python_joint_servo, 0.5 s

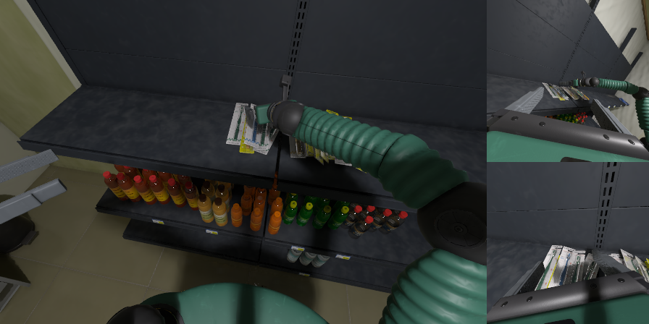R joints 16 34 54 90 96 -23 62, 695 51 103, 81 30 -51, 38 -92 6, 110. L joints -30 -18 -110 111 58 107 73, 270 400 229, 78 -62 -7, -60 -77 21, 110. Torso joints 542. Base. Head 10 51. Camera 107 16 543, 61 11 -78, 18 -98 0
right.servo_j([0.281, 0.587, 0.943, 1.573, 1.669, -0.406, 1.074])
right.gripper.move(0.110)
left.servo_j([-0.530, -0.307, -1.917, 1.940, 1.019, 1.862, 1.281])
left.gripper.move(0.110)
torso.move(0.542)
base.move(0.000, 0.000, 0.000)
head.move(0.183, 0.894)

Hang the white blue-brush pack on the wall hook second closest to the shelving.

right.servo_j([0.295, 0.755, 1.248, 1.423, 1.754, -0.874, 1.086])
left.servo_j([-0.531, -0.308, -1.917, 1.941, 1.017, 1.861, 1.280])
